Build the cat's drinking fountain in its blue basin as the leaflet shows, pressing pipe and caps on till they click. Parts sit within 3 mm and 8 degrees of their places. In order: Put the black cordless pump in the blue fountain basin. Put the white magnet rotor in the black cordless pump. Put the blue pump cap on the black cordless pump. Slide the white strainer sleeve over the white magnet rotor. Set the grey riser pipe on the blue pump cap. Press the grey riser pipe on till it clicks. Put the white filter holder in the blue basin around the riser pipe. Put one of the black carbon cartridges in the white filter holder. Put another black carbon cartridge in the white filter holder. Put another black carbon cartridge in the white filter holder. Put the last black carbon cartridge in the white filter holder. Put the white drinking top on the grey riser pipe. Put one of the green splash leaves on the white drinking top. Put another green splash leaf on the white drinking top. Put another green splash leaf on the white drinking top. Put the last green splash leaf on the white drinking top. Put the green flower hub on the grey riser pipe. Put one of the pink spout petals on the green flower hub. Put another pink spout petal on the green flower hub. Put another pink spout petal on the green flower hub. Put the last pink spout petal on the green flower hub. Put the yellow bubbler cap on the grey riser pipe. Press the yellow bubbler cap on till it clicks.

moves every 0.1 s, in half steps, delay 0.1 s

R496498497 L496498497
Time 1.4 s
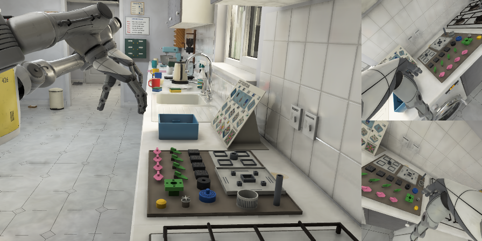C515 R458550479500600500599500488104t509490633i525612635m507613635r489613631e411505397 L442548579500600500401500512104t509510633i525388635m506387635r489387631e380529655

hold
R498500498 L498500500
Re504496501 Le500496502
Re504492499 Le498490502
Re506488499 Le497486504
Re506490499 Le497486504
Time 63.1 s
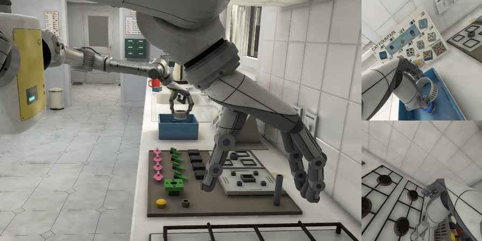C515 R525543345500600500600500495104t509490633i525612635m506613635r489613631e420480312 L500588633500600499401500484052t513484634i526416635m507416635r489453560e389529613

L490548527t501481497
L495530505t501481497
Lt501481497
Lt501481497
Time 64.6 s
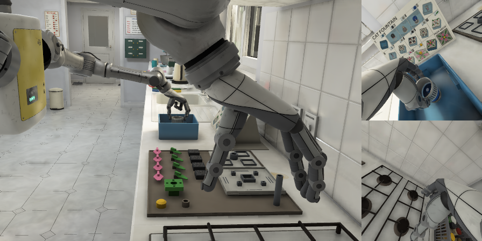C515 R525543345500600500600500495104t509490633i525612635m506613635r489613631e420480312 L498596639500600500402500482052t513484634i526416635m507416635r489453560e389533612

L500506498504500501500t501481497
L498508498t501481497
L498510498t501481497
L498512500t501481497
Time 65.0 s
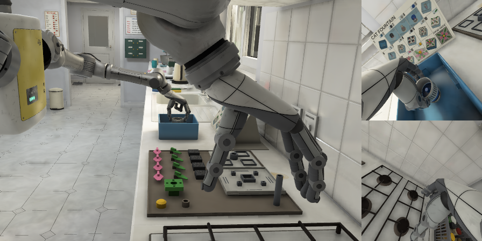C515 R525543345500600500600500495104t509490633i525612635m506613635r489613631e420480312 L498599638499600502402500482052t513484634i526416635m507416635r489453560e389534612

L498508500t501481497
Lt501481497
Lt501481497
Lt501481497
Lt501481497
L498506500t501481497
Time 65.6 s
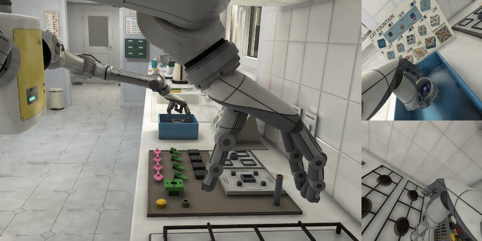C515 R525543345500600500600500495104t509490633i525612635m506613635r489613631e420480312 L498600638499600502402500482052t513484634i526416635m507416635r489453560e390535612

L498518500t501481497
L498524498t501481497
L498524498t501481497
L498520500t501481497
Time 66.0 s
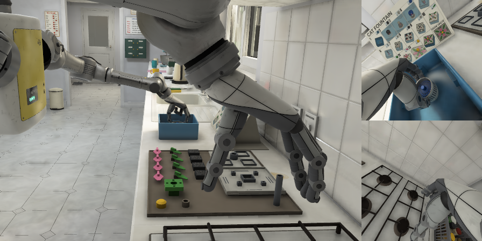C515 R525543345500600500600500495104t509490633i525612635m506613635r489613631e420480312 L498605638499600502402499482052t513484634i526416635m507416635r489453560e390538611

L496514499t501481497
L496508499t501481497
L498506500t501480497i498510499
Lt501480497
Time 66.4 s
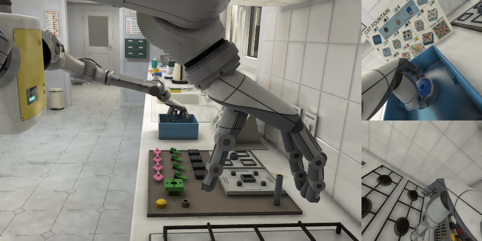C515 R525543345500600500600500495104t509490633i525612635m506613635r489613631e420480312 L498607638499600502402499482052t513484634i526416635m507416635r489453560e390539610

L498500498t501480497
Lt501480497
Lt501480497
Lt501480497
Lt500490499i500505499m500504499
Lt500499500i500501500m500501500
Lt500501500i500499500m500499500
L498498500
Lt500501500i500499500m500499500
L498498500i500499500m500499500
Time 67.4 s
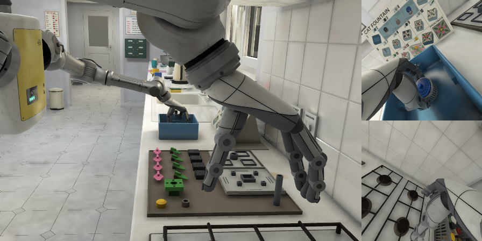C515 R525543345500600500600500495104t509490633i525612635m506613635r489613631e420480312 L498608638499600502402500482056t512487634i526414635m507415635r489453560e390540610

Lt499504500i500495500m500495500r500500501
Li500495500m500494500r500502505
Lt500502500m500496500r500501505
Lr500501506
Lr500501505
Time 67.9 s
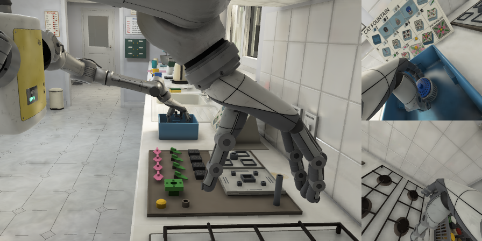C515 R525543345500600500600500495104t509490633i525612635m506613635r489613631e420480312 L498608638499600502402500482064t512490634i526409635m507409635r489454565e390540610

Lr500502505
L498496500
Lr500501502
hold
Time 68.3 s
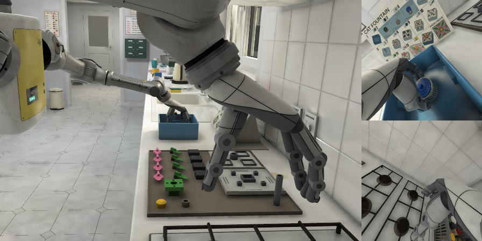C515 R525543345500600500600500495104t509490633i525612635m506613635r489613631e420480312 L498607638499600502402500482064t512490634i526409635m507409635r489456570e390539610

L498496500
L498484500
L498468498
L496450499
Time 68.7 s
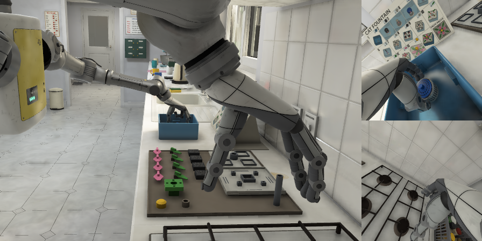C515 R525543345500600500600500495104t509490633i525612635m506613635r489613631e420480312 L498604638499600502402500482064t512490634i526409635m507409635r489457571e390538611

L496434499498500500500
L498432500496500497500
L498444500e499464508
L498466500498500500500
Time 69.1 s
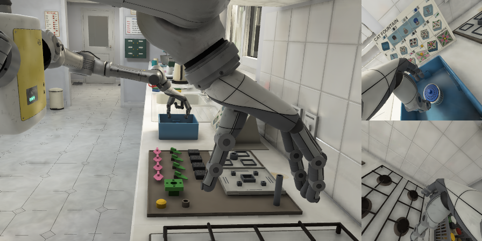C515 R525543345500600500600500495104t509490633i525612635m506613635r489613631e420480312 L498592638500600500402501482064t512490634i526409635m507409635r489457571e388530613

L498484500
hold
hold
hold
hold
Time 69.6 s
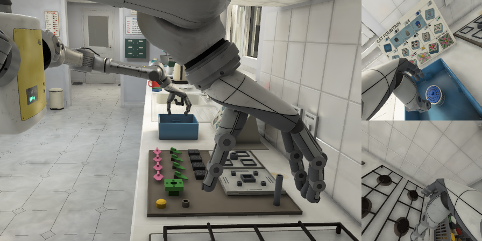C515 R525543345500600500600500495104t509490633i525612635m506613635r489613631e420480312 L498590638500600500402500482064t512490634i526409635m507409635r489457571e388528613

hold
L496498499
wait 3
Li500499500m500501500
Lt499505501i498493501m499511497
Lt498512501i495486501m499531480
Lt497517499i493484499m500537460
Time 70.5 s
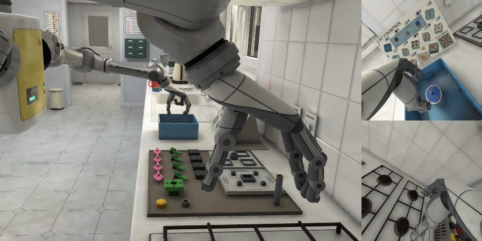C515 R525543345500600500600500495104t509490633i525612635m506613635r489613631e420480312 L498590638500600500402500482067t511496635i523400637m506426628r489457571e388528613

Lt498514498i493488498m501527458
Li496493498m501512472
hold
Lm500501493
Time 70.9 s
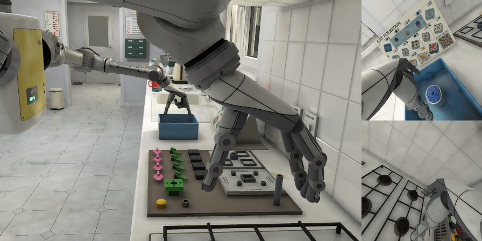C515 R525543345500600500600500495104t509490633i525612635m506613635r489613631e420480312 L498590638500600500402500482072t509510633i517389635m506453585r489457571e388528613

hold
L502498486t501495501i500503501
L511496463t501491501i499507501m500500499
L526494435500502500500t502489500i500509500
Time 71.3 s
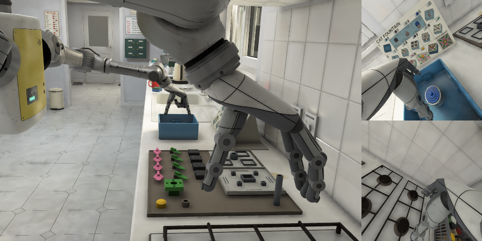C515 R525542345500600500600500495104t509490633i525612635m506613635r489613631e420480312 L499590635500600500402500482065t510505634i516394636m507453581r489457571e388529613

L538492408500504500500t502490500i500509500
L546492390500506500500t502491500i500509499
L550492380500506500500t502491500i500509500
L550492378500506500500t502490500i500510500
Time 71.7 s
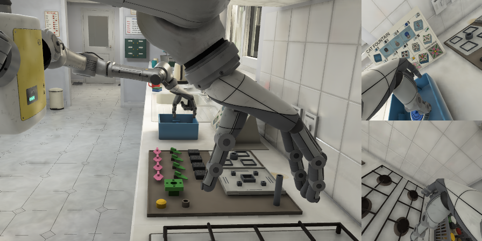C515 R525543345500600500600500495104t509490633i525612635m506613635r489613631e420480312 L509589613500600500401500486046t512492634i516407635m506453581r489457571e395535611

L550492378500506500500t502490500i500510500
L550490378500506500500t501495500i500506500
L550490380498506500500t500491499i500509499m500500498r500500499
L550492378498506500500t500503500i500501500m500500499r500500501
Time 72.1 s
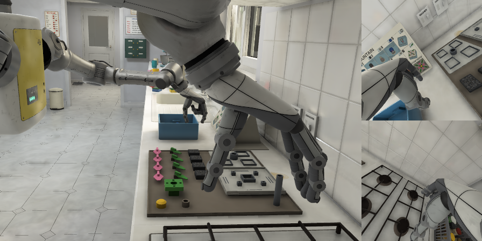C515 R525543345500600500600500495104t509490633i525612635m506613635r489613631e420480312 L520587588500600500401500489030t513482634i516417635m507453580r489457571e409543606

L548492376500506500500t500501500i500502500r500500501
L550492378500506500500t500499500m500500501
L550492380500506500500t501487499i501514498m500500499r500500498
L550492378500506498500t500499500i500501500m500500501r500500499
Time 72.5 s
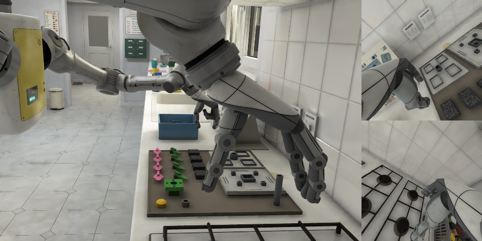C515 R525543345500600500600500495104t509490633i525612635m506613635r489613631e420480312 L531586561499600500400499494024t514479634i517423635m507453579r489457571e426551596

L550490380500506498500t500501500e586514438
L548490380498506500500r500500501
L548490380498506500500
L548494380500506500500
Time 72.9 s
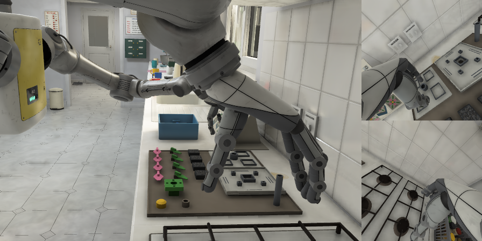C515 R525543344500600500600500495104t509490633i525612635m506613635r489613631e420480312 L542584535499600500400499498026t514479634i517420635m507453580r489457571e444553581

L550492380500506498500
L550492380
L550490380500504498500
L548490380500506498500e567482403
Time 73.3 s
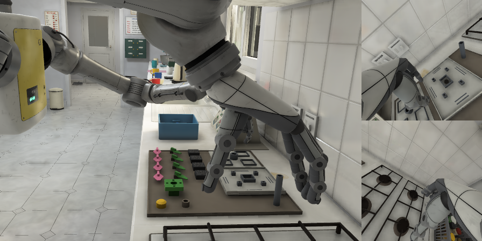C515 R525543344500600500600500495104t509490633i525612635m506613635r489613631e420479312 L554583509499600500400499501026t514479634i517420635m507453580r489457571e460553562

L547490382500506498500e561476400
L549492382500506498500e556474393
L549492382498506498500e551472388
L547494386498506498500e541470385
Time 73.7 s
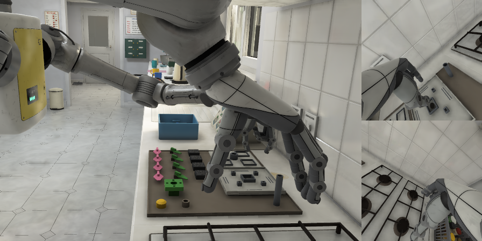C515 R525543344500600500600500495104t509490633i525612635m506613635r489613631e420479312 L565582483499600500400499506026t514479634i517420635m507453580r489457571e472547540

L544502393e533468384
L534516418499502496500
L519530452
L507528483
